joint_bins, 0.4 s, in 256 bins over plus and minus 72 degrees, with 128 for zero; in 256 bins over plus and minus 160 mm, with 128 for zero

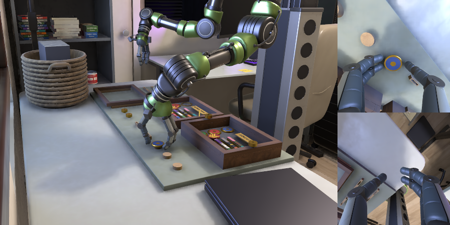R joints 48 5 97 41 -105 91, 403 -476 866, 0 0 -100, -64 -77 0, 29, tips 0 -24 146, 12 22 146, -12 23 147. L joints 18 23 58 39 -67 104, 616 322 776, -1 -1 -100, 68 -74 0, 47, tips 0 33 145, 12 -31 147, -12 -31 147. Torso joints 681. Base. Camera 942 1192 1196, -36 -87 -33, -93 38 2

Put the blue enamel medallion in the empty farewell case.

128 128 128 128 128 128 59 128 128 128 128 128 128 128 128 128 128 128 128 128 128 128 74 128 124 128 128 132 128 128 132 128 128 128 128 128
